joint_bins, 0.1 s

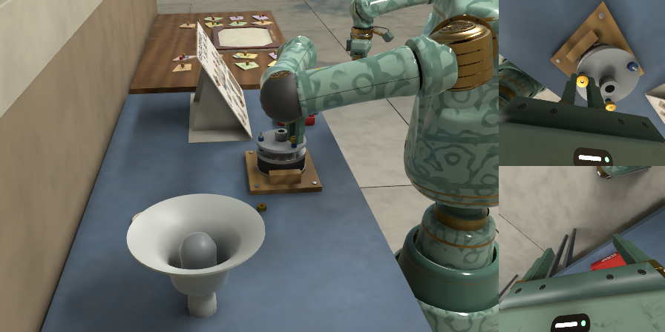R joints 39 91 -44 121 112 -93 59, 352 -434 136, 0 0 -100, 0 100 0, 110. L joints 84 26 -89 109 112 -108 -2, 416 64 125, 0 -1 -100, 86 -50 0, 19. Torso joints 312. Base. Camera 86 1216 688, 32 -82 -47, -93 -36 -1

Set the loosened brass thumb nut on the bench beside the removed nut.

128 128 128 128 128 128 128 255 134 127 122 127 129 134 171 1 128 128 128 128
